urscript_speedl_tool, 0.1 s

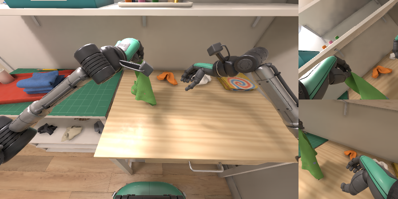R 169 286 369, -45 89 2, -4 -4 100, 47, tips 15 16 124, 21 78 126, 4 78 125, -13 78 122, -27 80 110. L -41 189 389, 17 77 61, -22 64 -74, 0, tips 15 -54 122, 21 -65 125, 4 -60 125, -13 -58 122, -27 -60 110. Base. Head 0 36. Camera 458, 0 73 68, 100 0 0

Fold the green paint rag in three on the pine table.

speedl(in_tool([-0.034, -0.017, -0.068, 0.15, 0.46, 0.07]), a=5) # right
rq_move(129) # right
set_thumb([0.000, 0.000, 0.000]) # right
set_index([0.000, 0.000, 0.000]) # right
set_middle([0.000, 0.000, 0.000]) # right
set_ring([0.000, 0.000, 0.000]) # right
set_little([0.000, 0.000, 0.000]) # right
speedl(in_tool([0.009, -0.076, -0.100, 0.34, -0.11, -0.17]), a=5) # left
rq_move(255) # left
set_thumb([0.000, 0.000, 0.000]) # left
set_index([0.000, 0.000, 0.000]) # left
set_middle([0.000, 0.000, 0.000]) # left
set_ring([0.000, 0.000, 0.000]) # left
set_little([0.000, 0.000, 0.000]) # left
set_base([0.000, 0.000, 0.00])
set_head([0.00, 0.00])
